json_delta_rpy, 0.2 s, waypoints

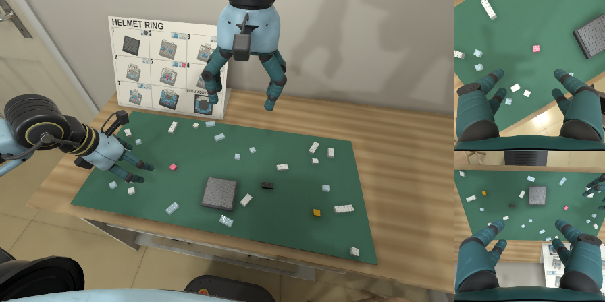R 418 38 1126, -5 0 -100, -1 100 0, 78, tips 19 -46 131, 19 48 131, -19 48 131, -19 -48 131. L 367 297 918, 32 -20 -93, -54 -84 0, 77, tips 19 46 131, 19 -47 131, -19 -47 131, -19 47 131. Base. Head 10 53. Camera 125 15 1354, 59 10 -80, 17 -98 0

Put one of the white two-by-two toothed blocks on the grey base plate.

{"right": {"position": {"x": 13.5, "y": -36.0, "z": -23.2}, "rotation": {"roll": 0.0, "pitch": 3.1, "yaw": 1.0}, "grip": 0.51, "thumb": {"thumb_x": 0.0, "thumb_y": 11.9, "thumb_z": 0.0}, "index": {"index_x": 0.0, "index_y": -11.0, "index_z": 0.0}, "middle": {"middle_x": 0.0, "middle_y": -11.0, "middle_z": 0.0}, "ring": {"ring_x": 0.0, "ring_y": 11.0, "ring_z": 0.0}}, "left": {"position": {"x": -0.4, "y": -0.3, "z": -0.7}, "grip": 0.50, "thumb": {"thumb_x": 0.0, "thumb_y": -11.9, "thumb_z": 0.0}, "index": {"index_x": 0.0, "index_y": 11.5, "index_z": 0.0}, "middle": {"middle_x": 0.0, "middle_y": 11.5, "middle_z": 0.0}, "ring": {"ring_x": 0.0, "ring_y": -11.5, "ring_z": 0.0}}, "base": {"forward": -0.1, "left": -0.2, "turn_left": 0.0}, "head": {"pan": 0.1, "tilt": 0.0}}
